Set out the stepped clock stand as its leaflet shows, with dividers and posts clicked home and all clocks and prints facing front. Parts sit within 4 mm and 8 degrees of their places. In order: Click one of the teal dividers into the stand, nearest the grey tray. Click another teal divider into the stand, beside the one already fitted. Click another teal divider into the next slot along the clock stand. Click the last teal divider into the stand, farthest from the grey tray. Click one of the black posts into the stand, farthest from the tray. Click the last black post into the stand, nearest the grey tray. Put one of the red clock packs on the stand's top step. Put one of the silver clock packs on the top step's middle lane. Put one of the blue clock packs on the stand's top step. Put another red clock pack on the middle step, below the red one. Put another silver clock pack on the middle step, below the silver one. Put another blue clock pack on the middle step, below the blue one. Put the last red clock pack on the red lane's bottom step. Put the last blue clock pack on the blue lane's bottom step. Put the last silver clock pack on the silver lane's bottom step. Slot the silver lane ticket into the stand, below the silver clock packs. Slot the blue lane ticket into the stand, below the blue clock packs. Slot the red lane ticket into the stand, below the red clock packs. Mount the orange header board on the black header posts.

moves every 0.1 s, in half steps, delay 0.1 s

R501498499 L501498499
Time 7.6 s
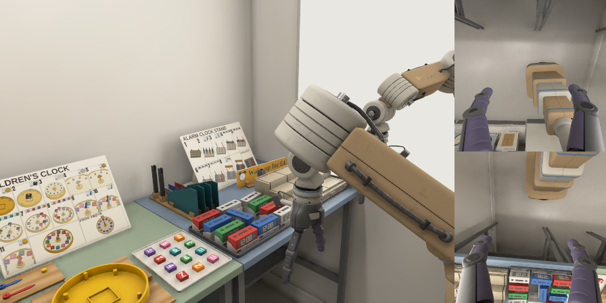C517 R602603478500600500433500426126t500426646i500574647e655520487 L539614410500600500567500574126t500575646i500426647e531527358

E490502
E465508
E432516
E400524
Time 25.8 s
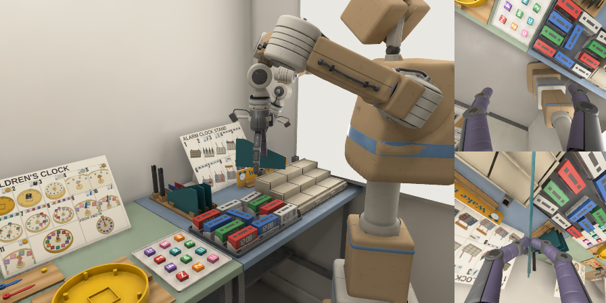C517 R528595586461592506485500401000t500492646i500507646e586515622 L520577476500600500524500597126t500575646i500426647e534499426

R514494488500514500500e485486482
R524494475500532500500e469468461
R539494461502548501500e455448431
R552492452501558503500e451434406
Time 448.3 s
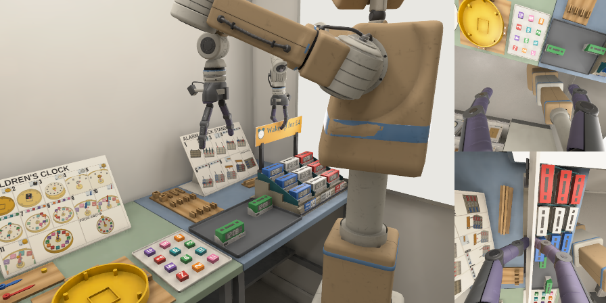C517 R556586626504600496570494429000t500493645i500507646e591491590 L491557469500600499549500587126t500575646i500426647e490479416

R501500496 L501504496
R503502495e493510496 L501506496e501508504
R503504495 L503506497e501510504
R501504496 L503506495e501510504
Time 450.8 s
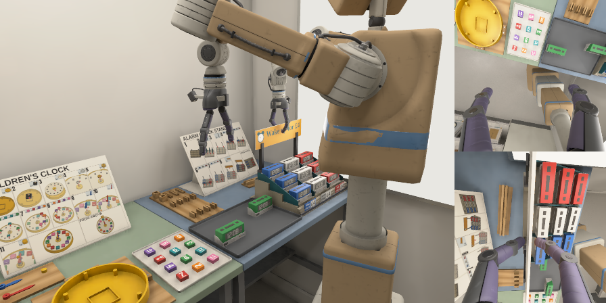C517 R556590627505600496570494429021t500480646i500517647e591495590 L491561469500600499549500587126t500575646i500426647e489483416

Ri500502500
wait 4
R502496494
hold
hold
R501480496
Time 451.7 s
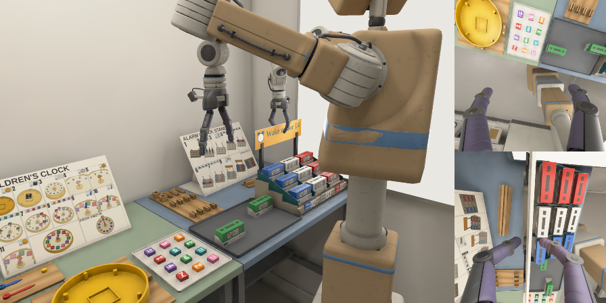C517 R556590626504600496570494429030t500476646i500523647e591495590 L491561469500600499549500587126t500575646i500426647e489483416

R501462496
R502446494e497488495
R506436493e501488496
R526434486
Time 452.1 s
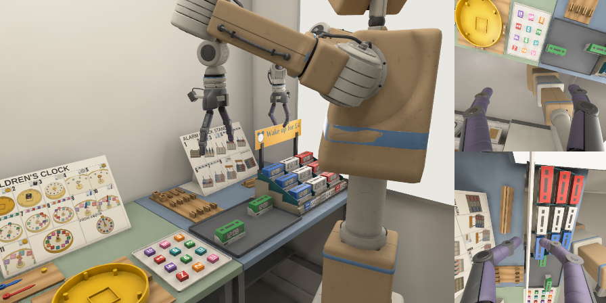C517 R556581626504600496570494429030t500476646i500523647e592492589 L491561469500600499549500587126t500575646i500426647e489483416

R547438479
R561452475
R561470475
R551482479
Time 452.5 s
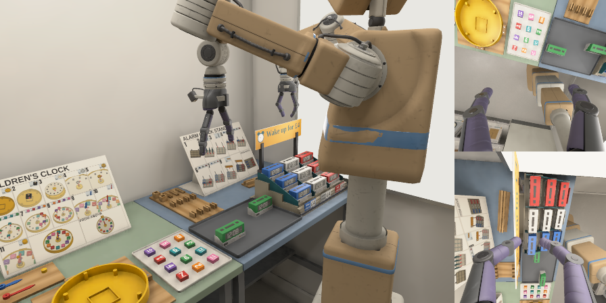C517 R567570622504600497570495429030t500476646i500523647e607481590 L491561469500600499549500587126t500575646i500426647e489483416

R535488485
R517492490
L501498496
hold
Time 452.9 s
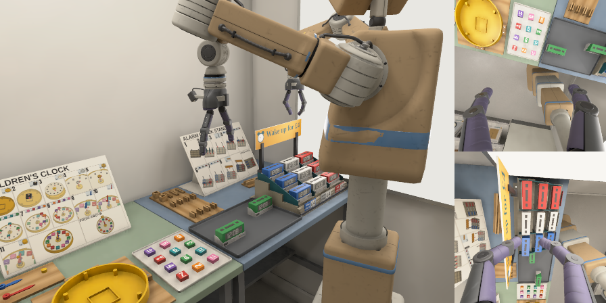C517 R572569621504600496570494429030t500476646i500523647e611480590 L491561469500600499549500587126t500575646i500426647e489483416

hold
hold
hold
hold
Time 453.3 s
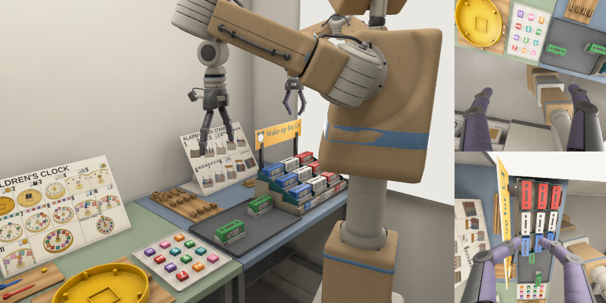C517 R572569621504600496570494429030t500476646i500523647e611480590 L491561469500600499549500587126t500575646i500426647e489483416

hold
hold
hold
hold
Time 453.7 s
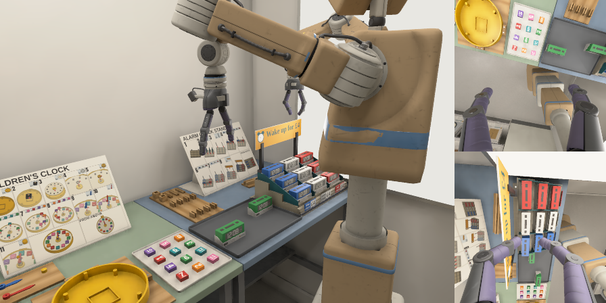C517 R572569621505600496570494429030t500476646i500523647e611480590 L491561469500600499549500587126t500575646i500426647e489483416

done
